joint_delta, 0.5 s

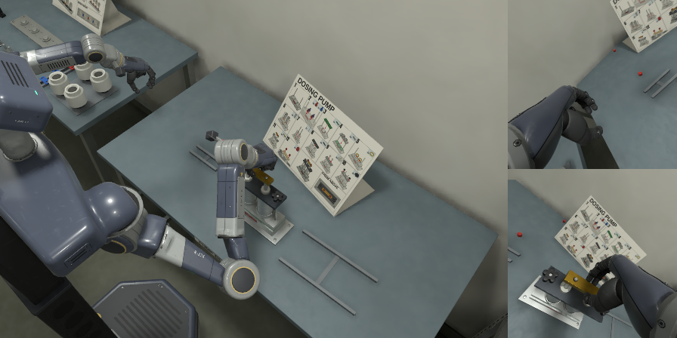R joints 57 61 -65 110 45 -90 34, 507 -240 1111, 2 2 -100, 100 0 2, 19, tips 15 29 124, 24 63 125, 6 63 125, -10 43 56, -22 42 51. L joints 71 90 -88 101 77 -57 22, 521 302 1108, 0 0 -100, -98 19 0, 32, tips 15 -23 124, 23 -70 125, 6 -71 125, -10 -40 66, -21 -39 59. Torso joints 684. Base. Camera -73 -745 2123, 45 40 -79, 66 -75 0

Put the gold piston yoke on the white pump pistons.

R503491493501492506498485t500513496i499494498m499494497r500499500l501500500 L500500500500500500500501t501500499i500500500m500500500r500500500l500500500
